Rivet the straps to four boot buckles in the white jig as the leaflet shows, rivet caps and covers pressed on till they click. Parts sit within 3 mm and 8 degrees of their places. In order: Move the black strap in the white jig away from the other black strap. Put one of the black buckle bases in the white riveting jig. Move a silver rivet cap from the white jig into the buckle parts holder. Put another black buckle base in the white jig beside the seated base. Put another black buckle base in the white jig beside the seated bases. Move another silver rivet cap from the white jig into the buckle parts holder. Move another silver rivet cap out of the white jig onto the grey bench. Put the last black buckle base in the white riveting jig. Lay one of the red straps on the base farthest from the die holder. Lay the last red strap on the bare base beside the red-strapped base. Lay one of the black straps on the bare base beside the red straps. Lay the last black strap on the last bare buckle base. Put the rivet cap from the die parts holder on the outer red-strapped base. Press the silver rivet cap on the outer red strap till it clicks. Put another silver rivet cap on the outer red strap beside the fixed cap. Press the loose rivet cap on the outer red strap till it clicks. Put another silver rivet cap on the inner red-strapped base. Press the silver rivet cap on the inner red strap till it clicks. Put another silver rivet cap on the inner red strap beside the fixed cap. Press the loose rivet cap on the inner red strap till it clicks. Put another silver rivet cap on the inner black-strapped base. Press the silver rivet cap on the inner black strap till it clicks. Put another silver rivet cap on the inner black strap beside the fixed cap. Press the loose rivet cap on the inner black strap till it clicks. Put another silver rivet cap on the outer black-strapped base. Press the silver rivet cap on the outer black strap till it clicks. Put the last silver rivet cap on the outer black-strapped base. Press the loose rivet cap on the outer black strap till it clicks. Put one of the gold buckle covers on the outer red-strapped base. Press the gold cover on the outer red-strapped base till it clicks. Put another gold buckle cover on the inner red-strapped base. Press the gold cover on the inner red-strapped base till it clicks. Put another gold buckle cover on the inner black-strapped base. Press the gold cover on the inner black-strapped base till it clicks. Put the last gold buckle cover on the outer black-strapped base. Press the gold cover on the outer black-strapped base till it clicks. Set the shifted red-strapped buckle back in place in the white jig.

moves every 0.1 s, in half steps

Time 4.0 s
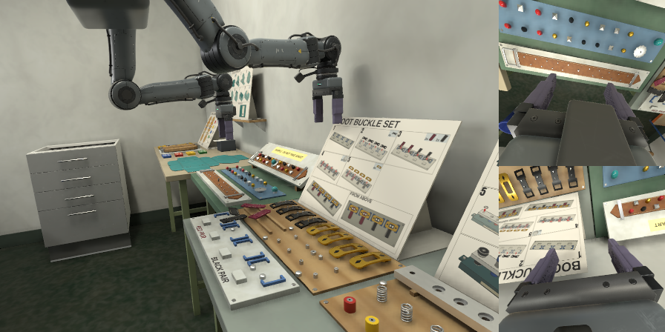C512 R560522504500600500466500594094e488471449 L473537571500600500534500406094e394489527

hold
hold
hold
R476512492500488500487
R449528482500474500500
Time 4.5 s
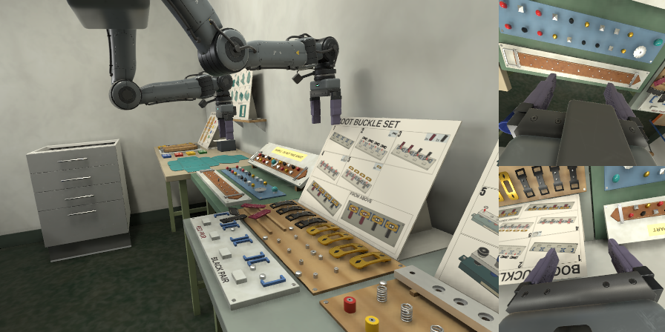C512 R556524503500600500460500592094e486473448 L473537572500600500533500406094e394489527

R419546470500462500500
R404552464500452500500
R400558460500448500500
R403558461500446500500
R407558461499448503500
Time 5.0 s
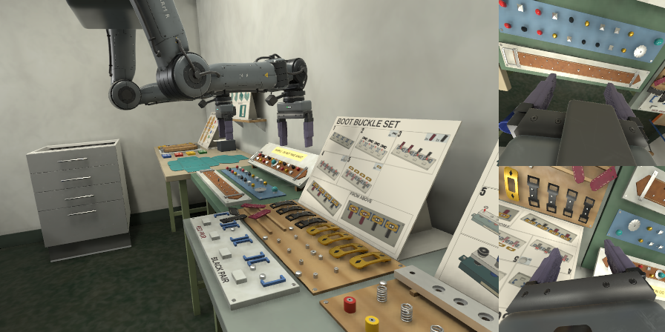C512 R530539492501600500423500564081e465486433 L473537571500600500533500406094e395489527

R411556460499448503500
R413556459500448500500
R415558459500448500500
R421558458500448500500
R426556459500448500500
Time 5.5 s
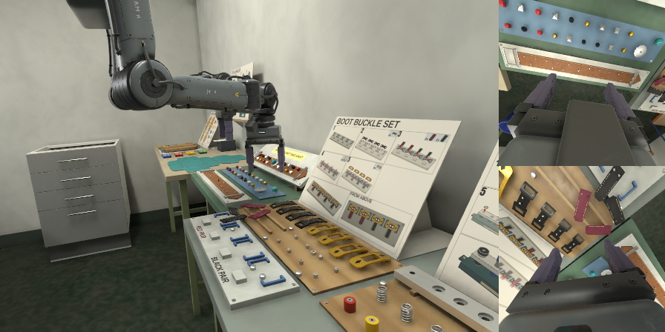C512 R507555481501600500402501518081e447490416 L473537571500600500533500406094e395489527

R427556456501448502500
R429558456501448502500
R433556456500448500500
R438554457500450500500
R447548460500456500500
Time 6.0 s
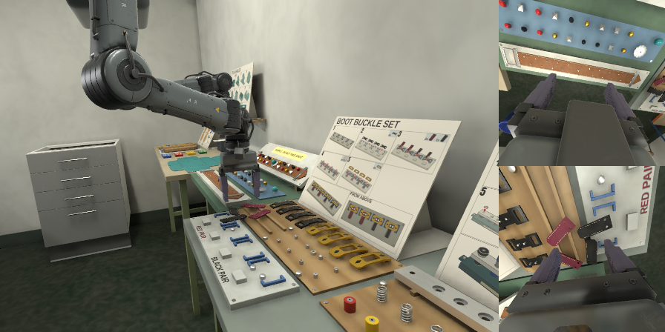C512 R488570469500600500405500469081e442488399 L473537571500600500533500406094e394489527

R456540467501462502500
R473528478501474502500
R485516488500486500500
R494506496500494500500
hold
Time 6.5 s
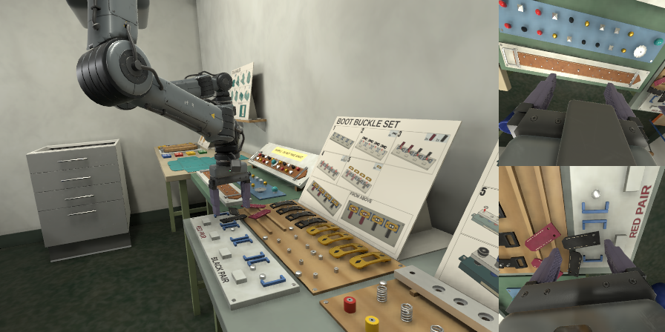C512 R482576464500600500412500452081e445486391 L473537571500600500533500406094e394489527

hold
R501514502
R501524502
R501520502
R498512501
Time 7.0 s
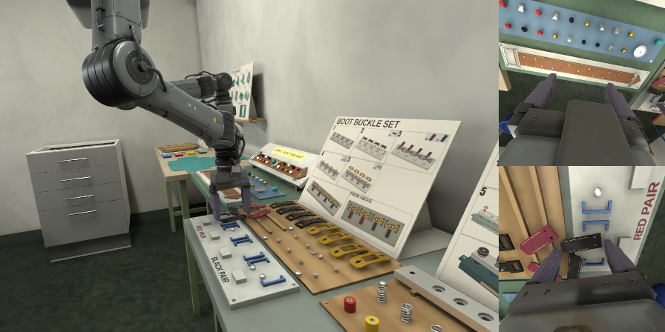C512 R482580464500600500412500453081e446487392 L473537571500600500533500406094e394489527

R500508500
R502508499
hold
hold
R498500501500500500484
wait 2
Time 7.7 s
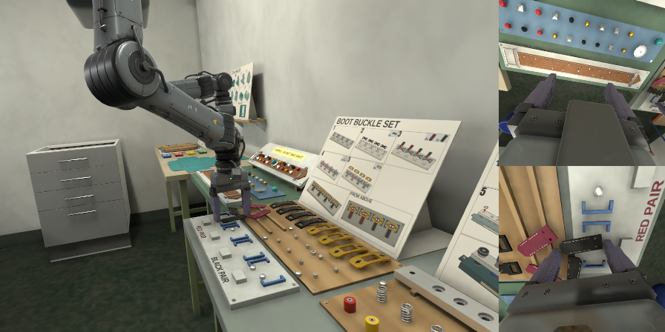C512 R482581465500600500412500453081e447487392 L473537571500600500533500406094e394489527

hold
hold
hold
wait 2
R500492500
R497484497
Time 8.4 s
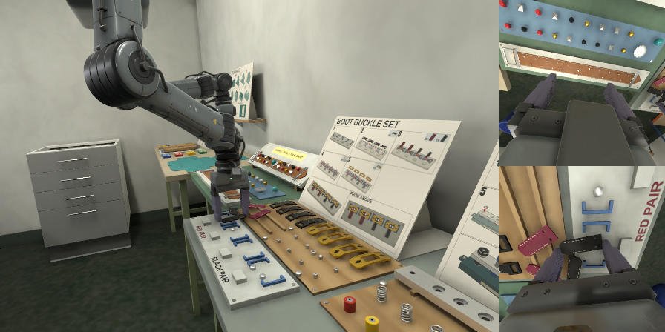C512 R482580465500600500412500453074e447487392 L473537571500600500533500406094e394489527

R486478484500504500500
R472478470500508500500
R454488451500512500500
R444500439500516500500
R445506443500514500500
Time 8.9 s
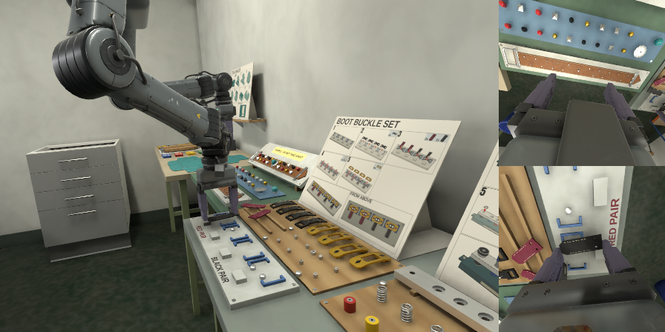C512 R473576454500600500408500461074e440482381 L473537571500600500533500406094e395489527

R456510454500512500500
R469510469500508500500
R482512481500506500500
R491512493
R497514499
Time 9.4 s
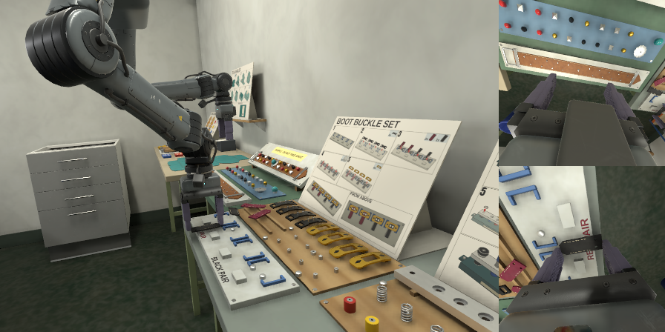C512 R465579446500600500405500468074e438478374 L473537571500600500533500406094e394489527

R500510500
R502508499
hold
hold
R500500500500500500500
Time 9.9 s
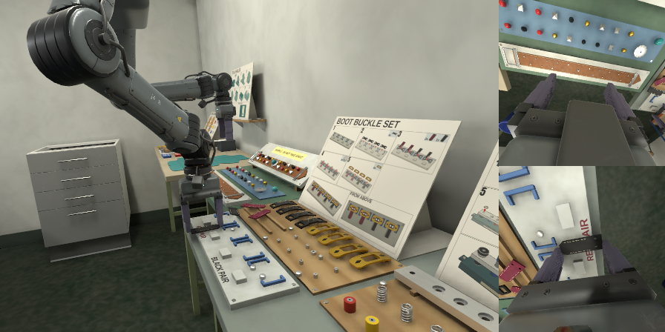C512 R465580446501600501405501468074e439478373 L473537571500600500533500406094e394489527

hold
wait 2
R501500502500500500510
R501500502500500500506
hold
R500500500
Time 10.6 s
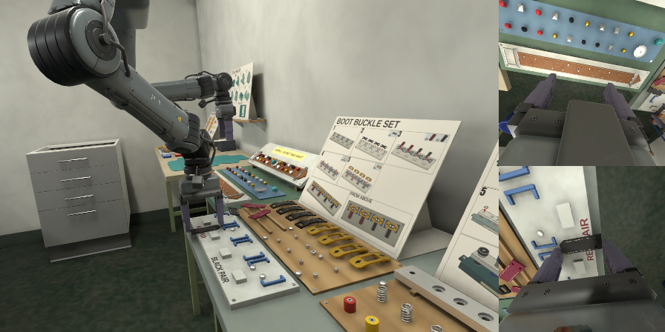C512 R465580447501600501405501468080e439478373 L473537571500600500533500406094e394489527

hold
hold
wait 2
R500498500
R503496501499496503460
R520486514499482503460
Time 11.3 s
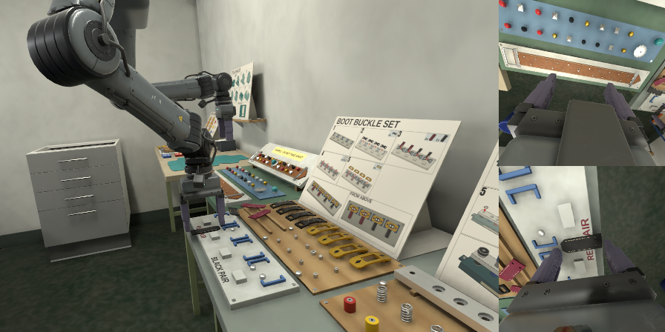C512 R466579447500600500406500465080e439478374 L473537571500600500533500406094e394489527

R544478533500466500460
R570476551500448500500
R584478563500434500500
R591482569500428500466
R593488569498428501500
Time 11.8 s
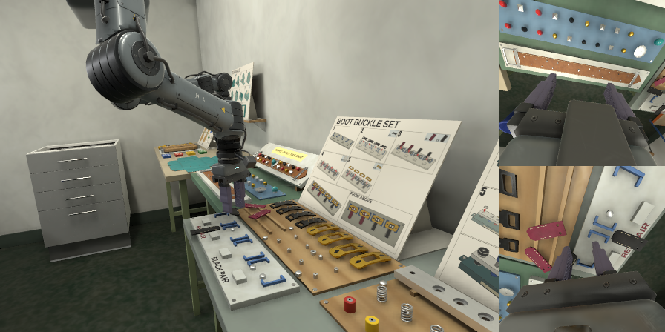C512 R487573463500600500440500420040e451485387 L473537571500600500533500406094e394489527

R593492569498428501500
R591498569500428500500
R591504569500428500500
R590508567500430500500e596478584
R579510561501438502500e582472579
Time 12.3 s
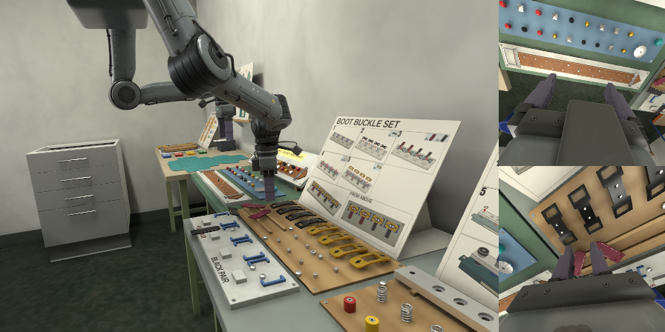C512 R510574480500600500499500400032e477484411 L473537571500600500533500406094e394489527

R562512548501448502500e567470567
R543514531500464500500
R526512518499480498500
R511508507
R503502501502498499500
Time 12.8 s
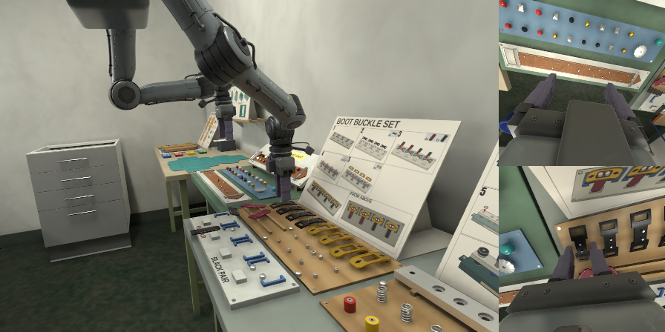C512 R521577488500600500529500404032e488478423 L473537571500600500533500406094e394489527

hold
R499500498500500500500
R500504500
R501518502
R499530503499500498500
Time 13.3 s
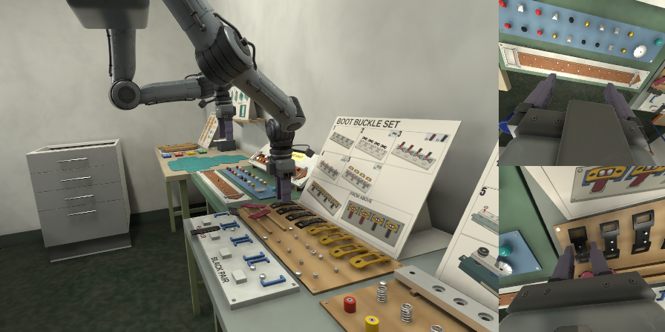C512 R521580488500600500529500404032e488478424 L473537571500600500533500406094e394489527

R499524503
R498514501
R500506500
hold
hold
R502500499500500500480
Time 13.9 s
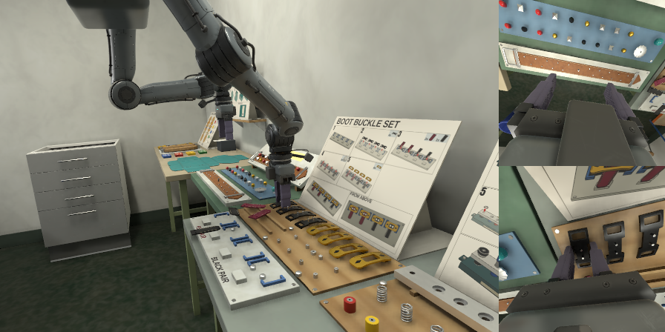C512 R521582489501600500529499404032e488478426 L473537571500600500533500406094e394489527

hold
R500500500
hold
hold
hold
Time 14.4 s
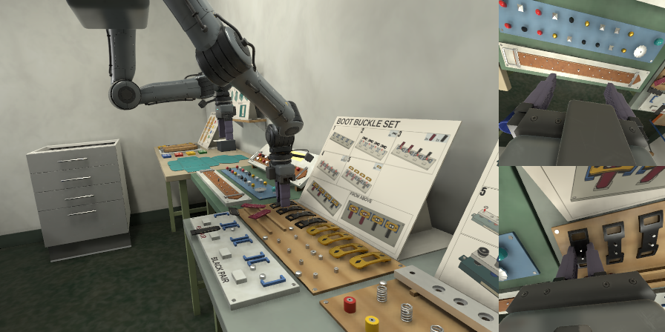C512 R521582489501600500529499404021e488478426 L473537571500600500533500406094e394489527

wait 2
R500494500
R497486499500502500500
R483476489500516500500
R467468478500534500500
R447476466501552502500
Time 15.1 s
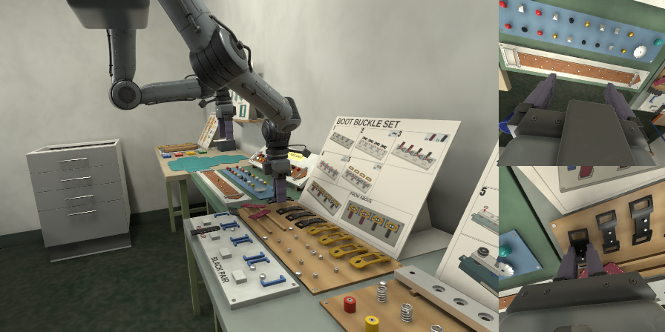C512 R517577486501600500516500401021e485481419 L473537571500600500533500406094e395489527

R434490458501566502500
R426494454500572500500e409530437
R426492454500574500500e402524442
R428494454500574500500
R431498455500572500500
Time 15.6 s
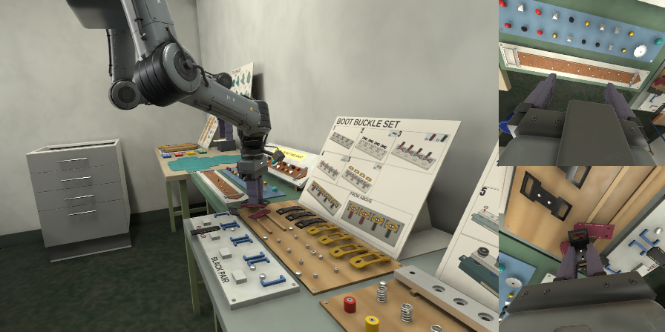C512 R498575474500600500450500413021e461487402 L473537571500600500533500406094e395489527

R430502453500572500500
R429506456500570500500
R437508461500562500500
R449510470500552500500
R467510478500536500500
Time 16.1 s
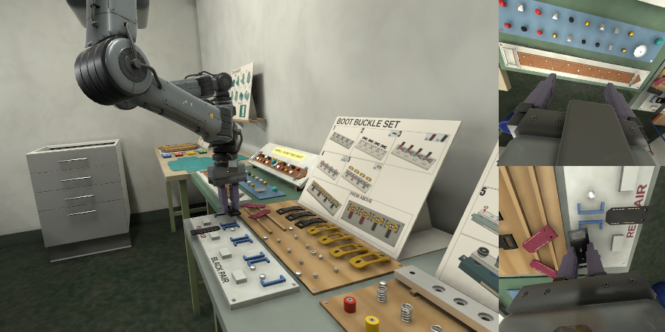C512 R481576463500600500411500454021e444486389 L473537571500600500533500406094e395489527

R481510488500520500500
R492506495500508500500
hold
R500500500
hold
hold
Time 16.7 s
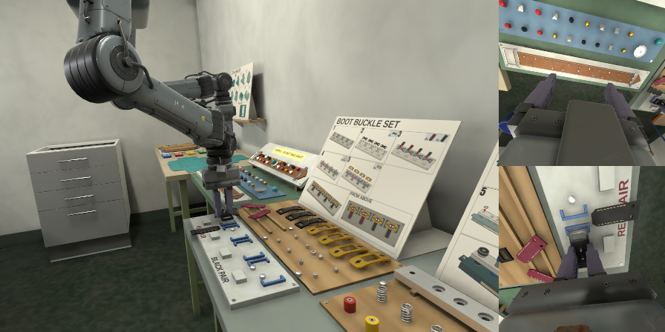C512 R477578461500600500406500467021e442485387 L473537571500600500533500406094e394489527

R501504502498500501500
R501508502
R501508502497500499500
R502506499
R501510497
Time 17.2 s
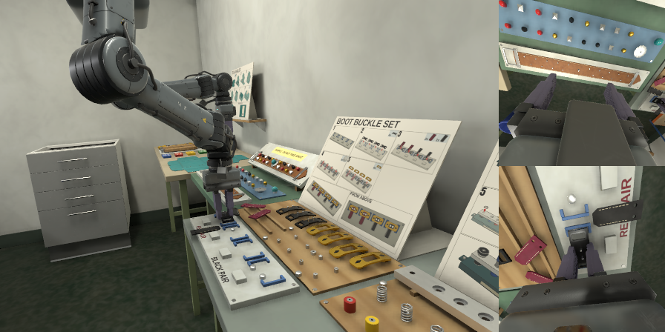C512 R477579461500600498406500467021e443485388 L473537571500600500533500406094e394489527

R499512498
R500510500
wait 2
R500502500500500500510
R500502500500500500506
hold
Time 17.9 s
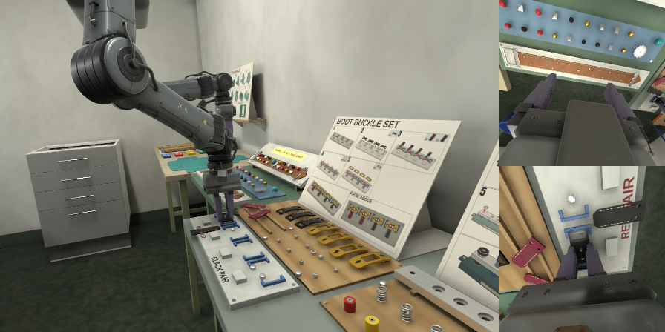C512 R477581461500600499406500467021e444485389 L473537571500600500533500406094e394489527

hold
hold
hold
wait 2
R500490500
R501478496500500500495
